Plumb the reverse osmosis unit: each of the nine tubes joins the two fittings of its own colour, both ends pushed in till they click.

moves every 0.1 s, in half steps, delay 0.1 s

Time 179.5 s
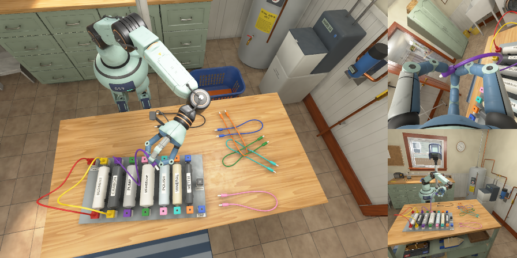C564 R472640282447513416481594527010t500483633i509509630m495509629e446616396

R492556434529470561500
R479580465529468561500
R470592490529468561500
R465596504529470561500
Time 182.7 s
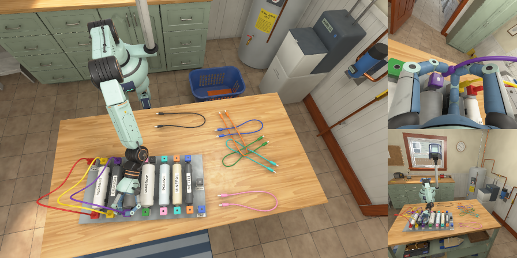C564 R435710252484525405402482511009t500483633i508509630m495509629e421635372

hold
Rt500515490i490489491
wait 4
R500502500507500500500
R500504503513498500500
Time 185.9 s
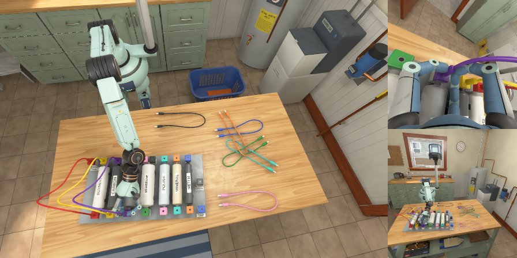C564 R435715252486546412402483507009t500484633i509508630m497508629e420634372

R498542503
R496546502
R496542499
R497534500
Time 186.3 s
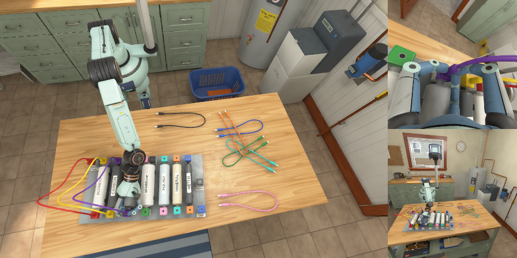C564 R435718252486546412402484507008t500484632i509508629m497509629e420636372

R497532500
R497524500
R497514500
R497506500
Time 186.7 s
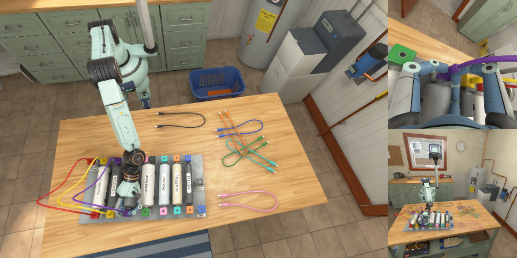C564 R435719253487547412402483506008t500484632i509508630m498509629e420636372

R497498500
R497498500
hold
hold
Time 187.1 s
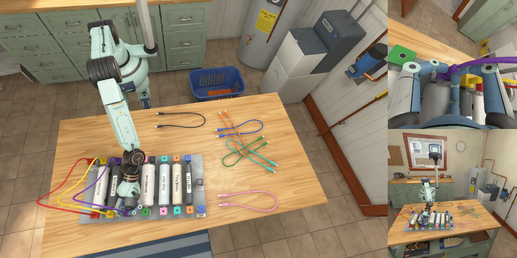C564 R435718253487547413402483506008t500484632i508508630m497509629e420635372

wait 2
R498500499t500521485i481486480m516487480
R500498500t500510494i490493492m508492492
Rt500499500i500499500m500500501
Rt500497500i502501500m498501500
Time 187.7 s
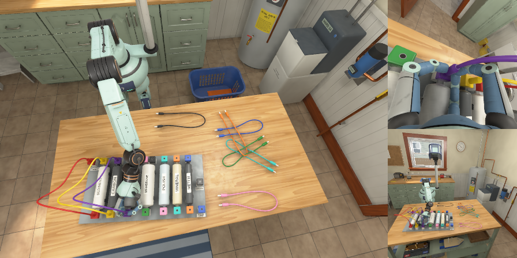C564 R435718253486547413402483506008t500484632i508508630m497509630e420635372

R500494500499504494500i502501500
R500486500498506489500
R502478501496508485500
R500478503497510483500i501499499
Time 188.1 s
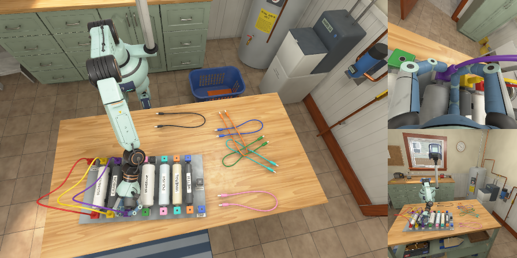C564 R435715252486547413401488509013t500481633i510510631m495510630e420633373

R500478503497510483500
R502482501498508486500t500501500
R502492501499504492500
Ri500500501m498501501
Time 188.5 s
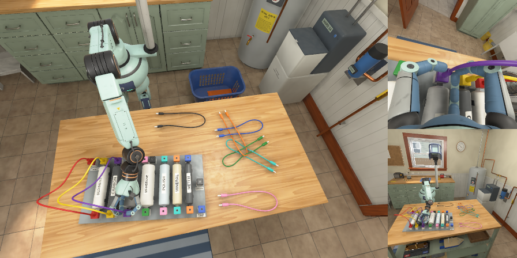C564 R435711253486547413401499515013t500481632i511509630m495510630e420630373

Rm498501501
R500500500m498501500
hold
hold
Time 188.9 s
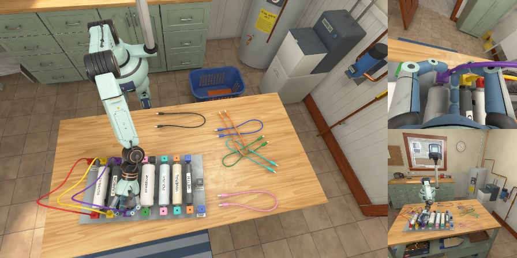C564 R435711253486547413401500516014t500482632i511509631m493511630e420630373

Rt500506500i499497502m499494503
hold
Rt500505500i498497501
Rt500505499i496497500m502495500
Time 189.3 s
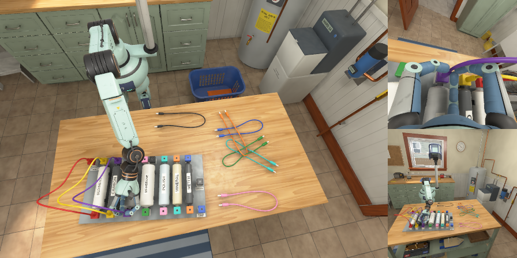C564 R435711253486547413401500516009t500486633i510506632m493508632e420630374

R500502500t500506499i496497500m503494500
Rt500501499i496497500
Ri495497499m504494499
Ri494497499m504494499
